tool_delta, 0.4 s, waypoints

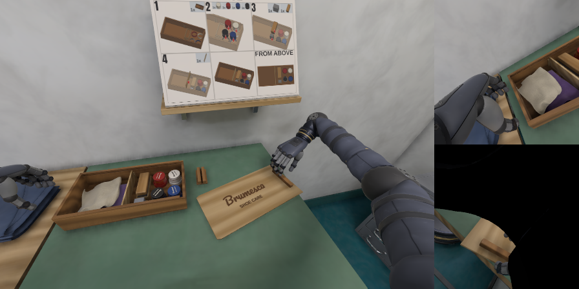R 272 473 460, -14 97 -17, -86 -21 -46, 55, tips 15 12 124, 21 82 126, 4 82 125, -13 82 121, -27 84 109. L -494 385 285, 18 98 7, 20 4 -98, 60, tips 15 -9 124, 21 -84 125, 4 -85 125, -12 -85 121, -28 -87 109. Base. Head -11 37. Camera 1322, 0 60 80, 100 0 0

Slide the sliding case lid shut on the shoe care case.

R497492530501500500500t500501500i500499500m500500500r500500500l500499500 L500500500500500500499t500499500i500501500m500501500r500501500 B500500500
